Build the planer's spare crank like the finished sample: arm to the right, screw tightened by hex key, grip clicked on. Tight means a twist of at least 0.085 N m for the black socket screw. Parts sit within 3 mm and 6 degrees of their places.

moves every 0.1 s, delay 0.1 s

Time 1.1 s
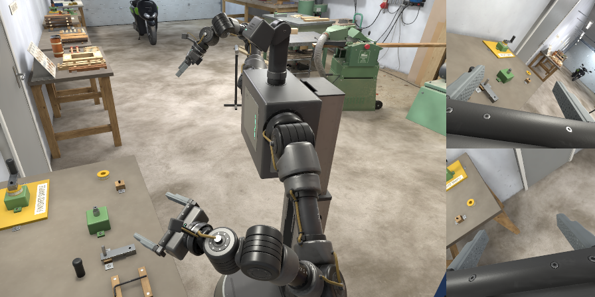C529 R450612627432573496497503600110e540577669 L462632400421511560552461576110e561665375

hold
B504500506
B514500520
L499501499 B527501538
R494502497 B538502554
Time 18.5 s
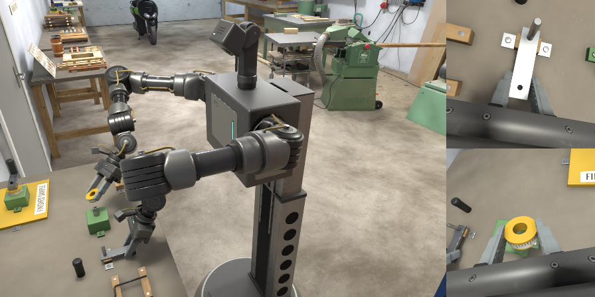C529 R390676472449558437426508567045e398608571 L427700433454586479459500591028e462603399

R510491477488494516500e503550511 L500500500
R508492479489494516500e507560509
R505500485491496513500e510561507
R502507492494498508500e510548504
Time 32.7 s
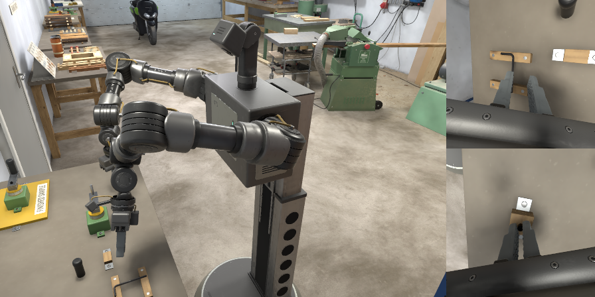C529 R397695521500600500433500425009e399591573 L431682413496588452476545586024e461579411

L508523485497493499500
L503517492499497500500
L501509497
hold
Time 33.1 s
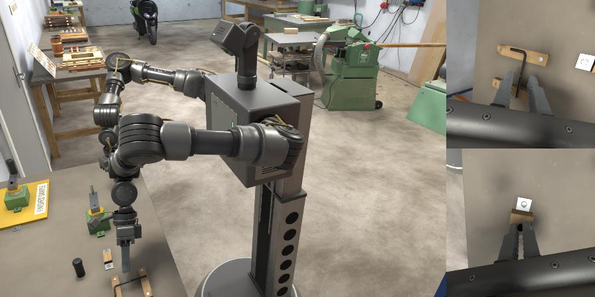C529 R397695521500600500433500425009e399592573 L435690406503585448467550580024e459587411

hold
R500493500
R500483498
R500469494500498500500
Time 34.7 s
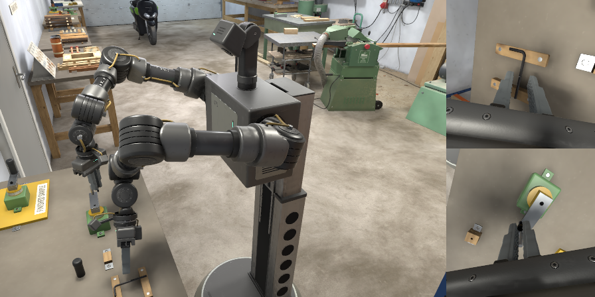C529 R394669475501600500461500408009e409578531 L435690407503585448466550580024e459587411

R499512484
R500511497499499500500
hold
hold
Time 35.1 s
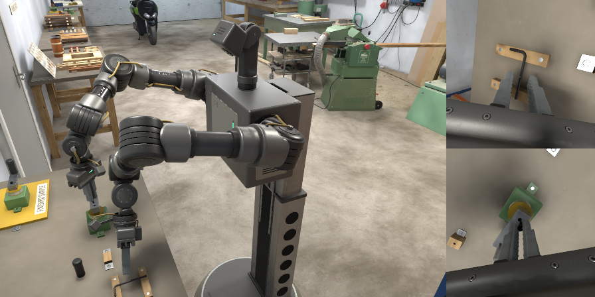C529 R394672465500600500467500405009e412581521 L435690406503585448466550580024e459587411

hold
hold
R500500500
hold
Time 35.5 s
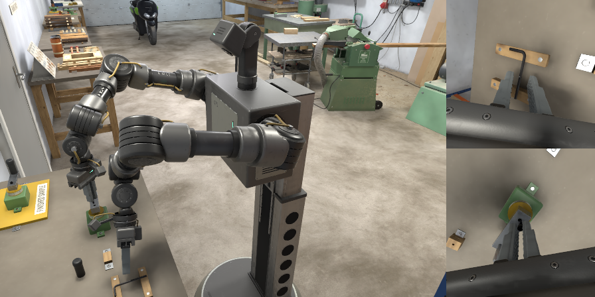C529 R394673465500600500468500405009e412581522 L435690406503585448466550580024e459587411

R500502501
R501504500
R501505500
R501504500
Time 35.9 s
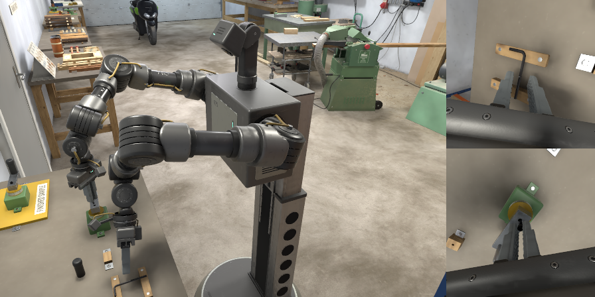C529 R394673465500600500467500405009e412582522 L435690407503585448466550580024e459587411

R500503500
R500502500
R500503500
R501504499
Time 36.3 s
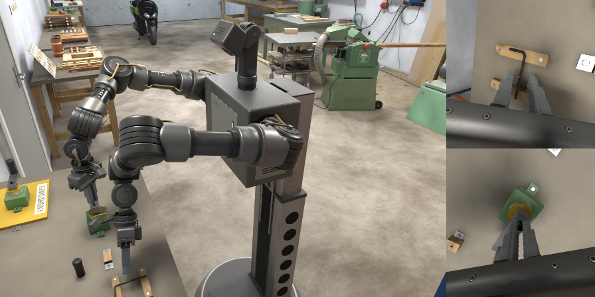C529 R394675465500600500467500405009e411583521 L435690406503585448466550580024e459587411

R501504499
R500504499
R500504500
R500504500
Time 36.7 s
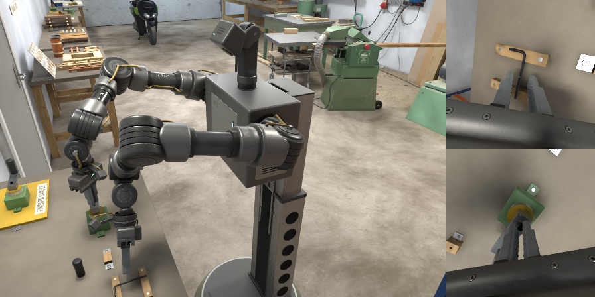C529 R394676465500600500467500405009e411584521 L435690406503585448466550580024e459587411

R500503500
R500502500
hold
hold
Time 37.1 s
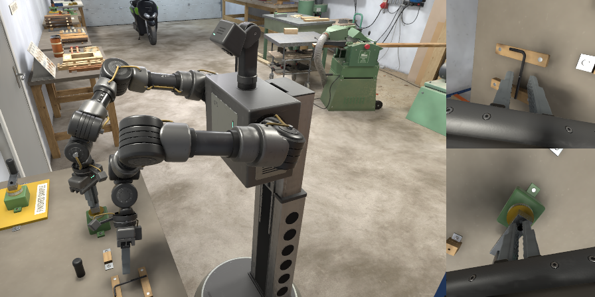C529 R394678465501600500467500405008e411585521 L435690407503585448466550580024e459587411

R500500500500507501505
R500500500500516501500
R500500500500527500500
R500500500500536500500
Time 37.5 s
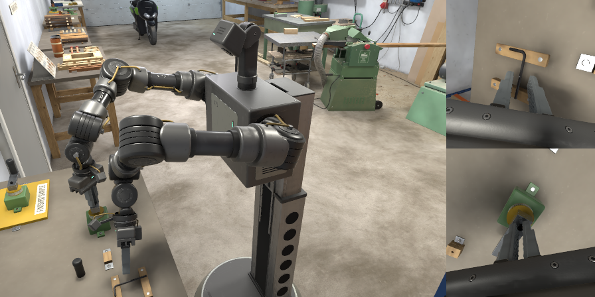C529 R394678465500600500455500411009e411586521 L435690406503585448466550580024e459587411

R500500500500547500500
R500500500500556500500
R500500499500560500500e498506501
R500500499500561500500e500501499
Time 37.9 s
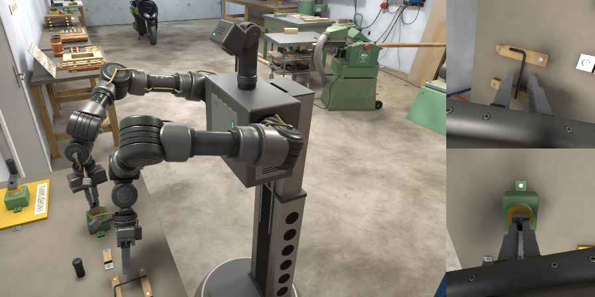C529 R394678465500600500411500455009e409590522 L435690406503585448466550580024e459587411

R500500499500561501500e501498499
R499500499500560501500e500500500
R499500499500561501500e500501500
R499500499500561500500e500500500
